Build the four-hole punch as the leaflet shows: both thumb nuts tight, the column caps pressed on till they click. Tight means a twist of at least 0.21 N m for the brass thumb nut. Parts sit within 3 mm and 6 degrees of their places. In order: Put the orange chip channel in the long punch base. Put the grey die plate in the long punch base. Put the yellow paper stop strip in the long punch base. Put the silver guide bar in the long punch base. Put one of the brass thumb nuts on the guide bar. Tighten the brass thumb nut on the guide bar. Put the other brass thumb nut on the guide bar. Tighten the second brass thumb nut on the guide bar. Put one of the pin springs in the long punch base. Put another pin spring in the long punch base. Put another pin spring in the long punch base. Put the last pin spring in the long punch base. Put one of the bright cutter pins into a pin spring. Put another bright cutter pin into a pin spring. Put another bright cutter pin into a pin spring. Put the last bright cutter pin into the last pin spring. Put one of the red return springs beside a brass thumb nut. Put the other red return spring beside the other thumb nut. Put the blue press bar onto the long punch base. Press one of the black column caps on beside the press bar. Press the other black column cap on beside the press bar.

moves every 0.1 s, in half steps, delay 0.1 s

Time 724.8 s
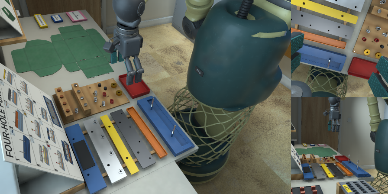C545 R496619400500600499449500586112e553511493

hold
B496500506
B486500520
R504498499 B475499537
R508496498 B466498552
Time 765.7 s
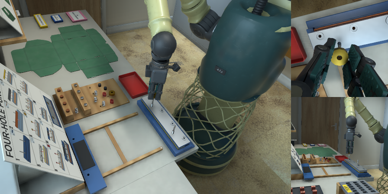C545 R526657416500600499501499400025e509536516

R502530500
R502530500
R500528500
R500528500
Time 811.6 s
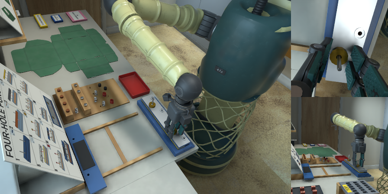C545 R546670381500600501592499540028e482594479

R504500501500586502500e507478503
R502500502500600502500e509474502
R502500502500606502500e511470502
R504500501500604502500e512470499
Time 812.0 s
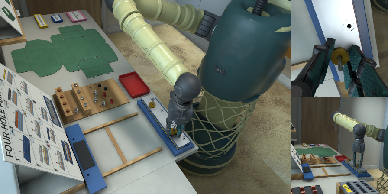C545 R546670381501600501599499485027e483590480

R504500501502604502500
R504500501502604502500e516464498
R504500501502606502500e516466498
R504500501502604502500e518464498
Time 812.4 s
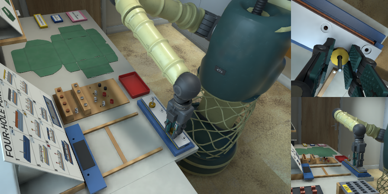C545 R546670381501600500559499420027e486583480

R504500501502604502500
R504500499502604502500e522460497
R502500500502604502500
R502500500500604502500e526458496
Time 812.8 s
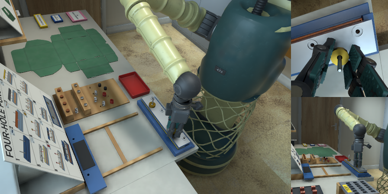C545 R546670381501600499485499401027e490574480

R502500500500608502500
R502500500500610502500e533454492
R502500500500608502500
R502500500500608502500e543450490
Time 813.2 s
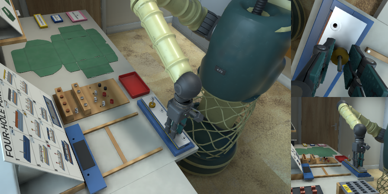C545 R546670381500600499418499443027e497565479

R500500500500608502500
R500500500500608502500e551448488
R500500500502610502500
R500500498502608502500e560448484
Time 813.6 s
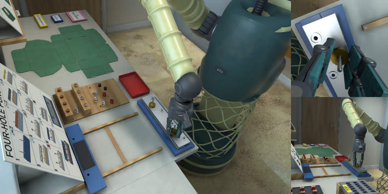C545 R546670381500600499402500521027e506554477

R500500500501608504500e564450483
R498500500501610504500
R498500500501608504500e575450479
R498500500503608503500
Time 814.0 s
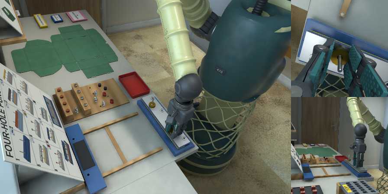C545 R546670381500600500450500587027e520543474

R498500500502608502500
R498500500501608504500e585462477
R498500500503608503500
R498500500502606502500
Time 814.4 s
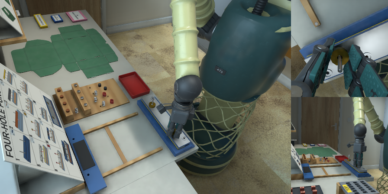C545 R546670381500600500530500595027e537534470

R498500500501606504500e592472473
R498500500503608503500
R498500500502608502500e592484471
R498500500501588504500
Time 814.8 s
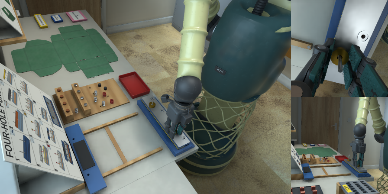C545 R546671381501600501590499543027e555528464

R498500500501544504500
hold
hold
R498500500500492500514
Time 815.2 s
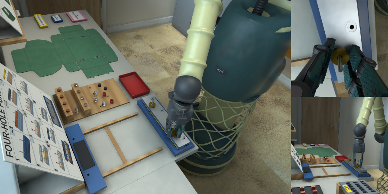C545 R546671381501600501600499504027e565527461

R498500500500478500511e477502505
R500500500500442500500
R502500500500408500500e429512520
R500500500500394500500e416518525
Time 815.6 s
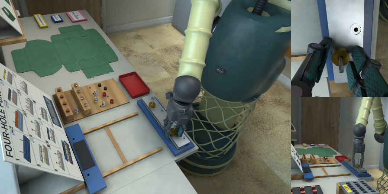C545 R546671381501600501597499525038e560527462

R500500502500390500500e412524526
R500500500500392500500
R500500500500392500500e415532522
R502500500502392498500
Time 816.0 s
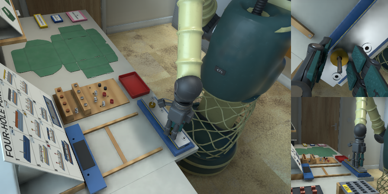C545 R546671381499600501548500588038e542532468

R500500500502394498500e417542521
R502500500500392498500
R502500500500392498500e425546521
R500500502500392498500e428550518
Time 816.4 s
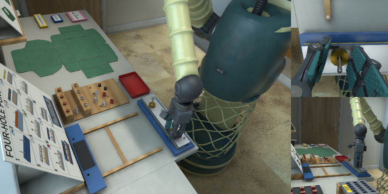C545 R546671381499600500467499594038e524540473

R500500500500392498500e432552516
R502500500500392500500e438554514
R502502500500392500500
R502502502500392498500e447552512
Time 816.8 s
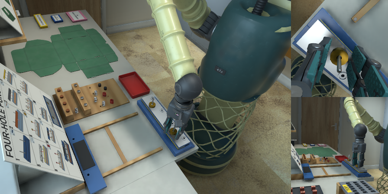C545 R546670381499600499408499540038e509552476

R500500500500394498500
R500500500500394498500e457552508
R502500500500392498500
R500500500500394498500e464550506
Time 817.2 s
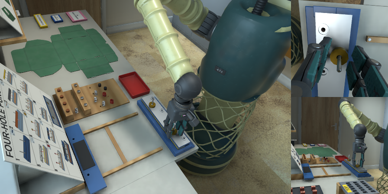C545 R546670381500600499408499460038e498563479

R502500502500396500500e468548503
R502500500500396500500
R502500500500398498500e476542501
R502500500500396498500
